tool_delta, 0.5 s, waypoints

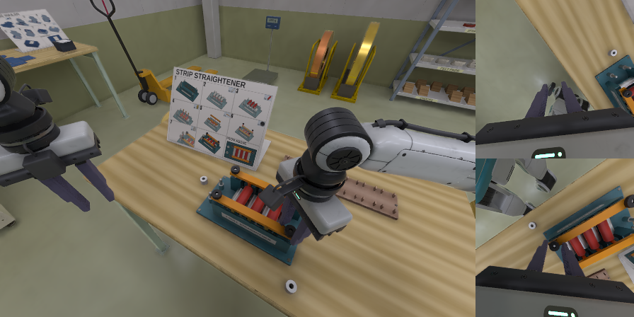R 118 400 170, 0 100 0, -35 0 94, 36. L -302 339 210, 0 100 0, 85 0 53, 35. Base. Camera 517, 0 72 70, 100 0 0

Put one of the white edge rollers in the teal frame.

R480489454 L516571512500500500505 B500500500
